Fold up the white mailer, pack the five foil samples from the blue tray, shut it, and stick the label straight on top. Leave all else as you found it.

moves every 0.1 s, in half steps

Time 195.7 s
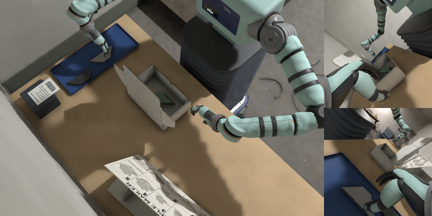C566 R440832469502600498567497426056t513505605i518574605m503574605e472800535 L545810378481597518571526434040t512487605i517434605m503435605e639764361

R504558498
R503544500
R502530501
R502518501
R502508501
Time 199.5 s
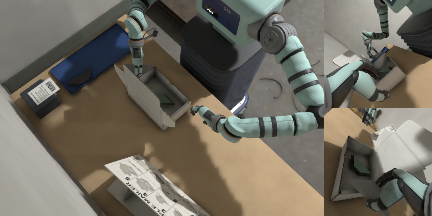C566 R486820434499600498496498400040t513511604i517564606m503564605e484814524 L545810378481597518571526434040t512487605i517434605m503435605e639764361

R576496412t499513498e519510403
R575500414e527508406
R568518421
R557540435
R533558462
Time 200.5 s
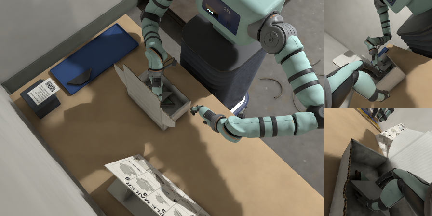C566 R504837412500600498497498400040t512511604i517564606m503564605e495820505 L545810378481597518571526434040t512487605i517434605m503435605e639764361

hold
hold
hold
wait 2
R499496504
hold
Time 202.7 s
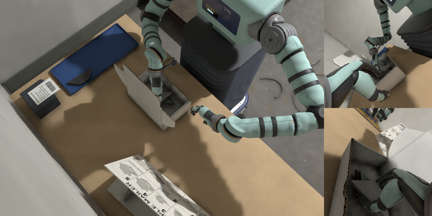C566 R504836413500600498497498400057t513505605i517574606m503574605e495820505 L545810378481597518571526434040t512487605i517434605m503435605e639764361

R498418506
R482404526
R454432560
R431464586e464490571
R421486598e473494591
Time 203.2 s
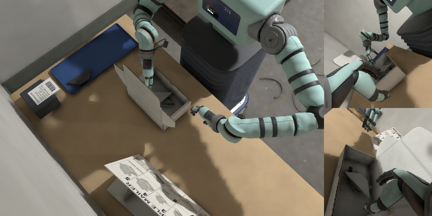C566 R493820426500600497497497400056t513505605i517574606m503574605e487815510 L545810378481597518571526434040t512487605i517434605m503435605e639764361

R420494603e477490602
R421496601e483484604
R419496597e489478599
R416496594500498500500e496476592
R407488574500488500500e483468563
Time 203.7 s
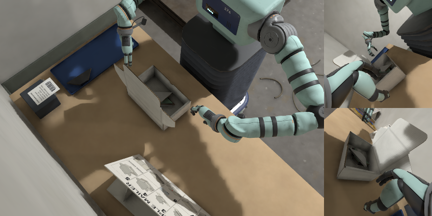C566 R473819450500600496498496400056t513505605i517574606m503574605e484811537 L545810378481597518571526434040t512487605i517434605m503435605e639764361

R393478540503474500500e457456515
R384468507503464500500e440448472
R383462486502458501500e433442443
R385458477500456503500e435436425
R385458477499456502500e439428410
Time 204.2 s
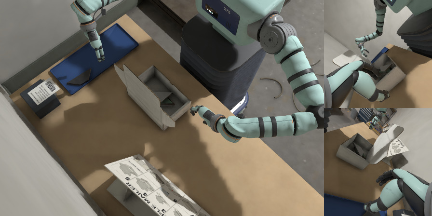C566 R439810451502600497536497407056t513505605i517574606m503574605e468797529 L545810378481597518571526434040t512487605i517434605m503435605e639764361

R389460478500458503500e448418402
R399462478500462503500e457410394
R414468482500466503500
R452490490502480504500
R487506497502494504500
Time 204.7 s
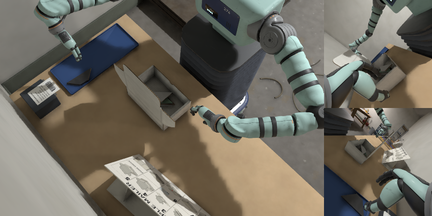C566 R417804447503600497561496421056t513505605i517574606m503574605e458775505 L545810378481597518571526434040t512487605i517434605m503435605e639764361

R500508503
hold
hold
hold
hold
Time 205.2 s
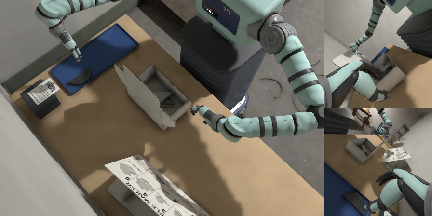C566 R417805447502600498561497421056t513505605i517574606m503574605e459775504 L545810378481597518571526434040t512487605i517434605m503435605e639764361

hold
R504498501
hold
hold
R503496503
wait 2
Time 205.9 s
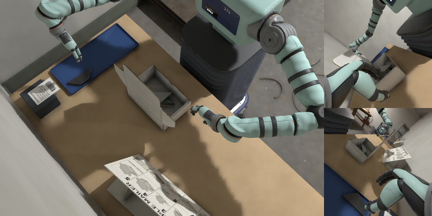C566 R418805446502600498561497421056t513505605i517574606m503574605e459776505 L545810378481597518571526434040t512487605i517434605m503435605e639764361

R503502503 L502502501e497516500
R502516501e496514499 L502514501e499538502
R502532501e490532502 L502530501e498556499
R502546501501500498500e489546507 L499544502e497566497
R500554500e488552508 L499552502501500498500e497570497
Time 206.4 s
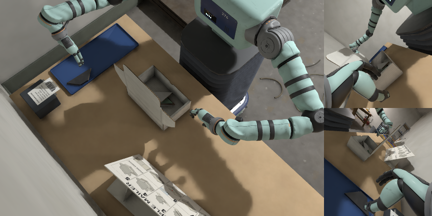C566 R418815446502600499561498421056t513505605i517574606m503574605e457782506 L545819378482597518571526434040t512487605i517434605m503435605e639774362

R499546502e488550508 L500546500e498560496
R500534503e487546510 L502536501e498550496
R503534503e487546510 L503536503e499548494
R503536503e487546510 L502538504e499550494
R503534503e484544510 L500534503e499548494
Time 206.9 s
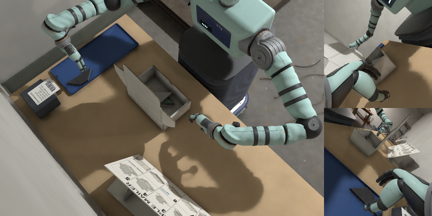C566 R417826446502600499561498421056t513505605i517574606m503574605e454796510 L545831378482597518571526434040t512487605i517434605m503435605e639789361

R502534501e484542513 L502534501e499548494
R502530501e482538513 L502530501e499546494
R503516503e482530513 L503520503499500502500e501538493
R503500505499500502500e488512511 L503504503e501524498
Re496498502
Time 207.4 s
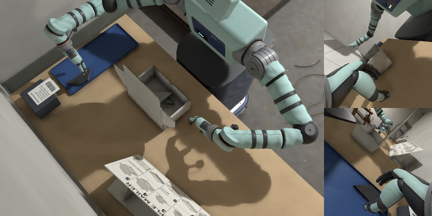C566 R417831446501600498561498420056t513505605i517574606m503574605e449805515 L544836378481597517571525434040t512487605i517434605m503435605e640798359

R503494503
L503500503
hold
R498502499
R489512488509498508500
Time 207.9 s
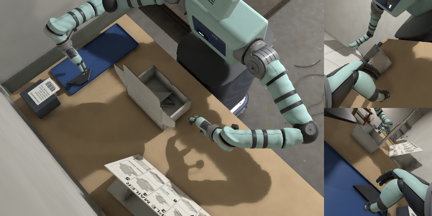C566 R417832446501600499561499421056t513505605i517574606m503574605e450804515 L545837378481597518571526434040t512487605i517434605m503435605e640799360

R479524475520496516500
R484534479517496514500
R496536492508498506500
R502530501
R502522504
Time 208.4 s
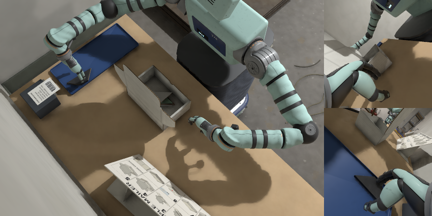C566 R414841443493599509562511422056t513505605i517574606m503574605e450805507 L545837378481597518571526434040t512487605i517434605m503435605e640799360

R502512501
R500506503
R494506511
R485506522m501501500
R482506526
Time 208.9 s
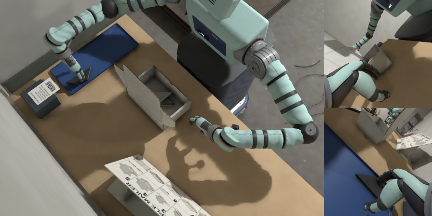C566 R412841445494600508562510422058t513505605i517576605m503575605e450805507 L545837378481597518571526434040t512487605i517434605m503435605e640799360

R481506526i501498499
R488504518m500498501
R494500511i501497500
R499490504m500498501
R502478501500500500500i499500501
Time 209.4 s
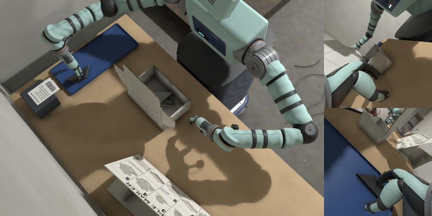C566 R410840448494599508562510422056t513505605i518574605m504574606e450804508 L545837378481597518571526434040t512487605i517434605m503435605e640799360

R512476489491500492500
R524488476480500484500
R521512481483500486500m500501500
R508530493
R503530500
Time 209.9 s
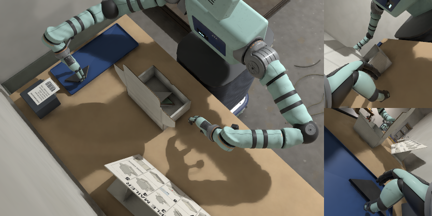C566 R413843443502600498563497422056t513505605i517574606m504574606e450807507 L545837378481597518571526434040t512487605i517434605m503435605e640799360

R503522503
R503510503
hold
hold
hold
Rt500505500i500497500m500495500
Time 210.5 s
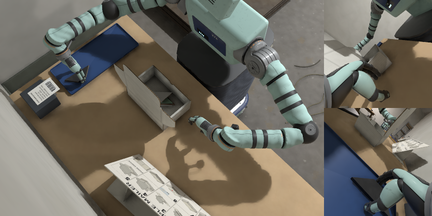C566 R414844443502600498563497422057t513504604i517574606m504574606e451808507 L545837378481597518571526434040t512487605i517434605m503435605e640799360

hold
Ri500497500m500495500
Rt500505500i500496500m500495500
Rt500505500m500494499
Ri500496499m500494499
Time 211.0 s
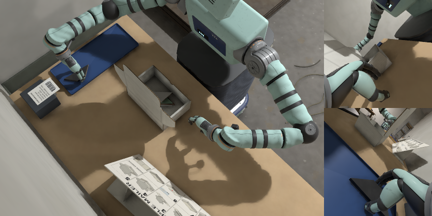C566 R414844444502600498563498422049t512505604i517568606m504566605e451808507 L545837378481597518571526434040t512487605i517434605m503435605e640799360

Rt500506500i500495500m500494500
Ri500495500m500495500
Rt500506500i500495500m500495500
Rt500501500i500495500m499500500
Ri500495500
Rt500502500i501500500m500499500
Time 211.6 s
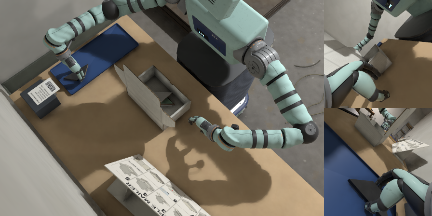C566 R414845443502600498563498422043t512505604i517561606m503562605e451808507 L545837378481597518571526434040t512487605i517434605m503435605e640799360

Rt500507500i500498499m500497499
Rt501513500i500495499m500496499
Rt501516499i500492498m500496498
Rt501515499i500493499m500496499
Rt501515499
hold
Rm500496499
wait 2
